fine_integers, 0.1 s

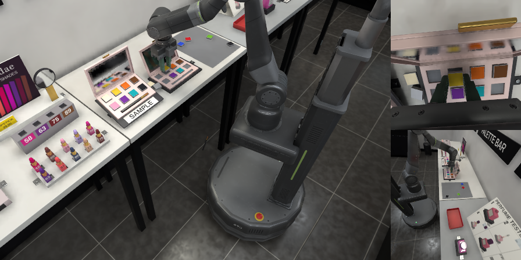R 529 42 902, 0 0 -100, -24 -97 0, 28. Camera -49 921 1708, 28 -58 -77, -89 -45 1
52879,4249,90230,31146,-3855,-56,2792

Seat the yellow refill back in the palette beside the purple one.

52882,4243,90230,31148,-3855,-55,2557
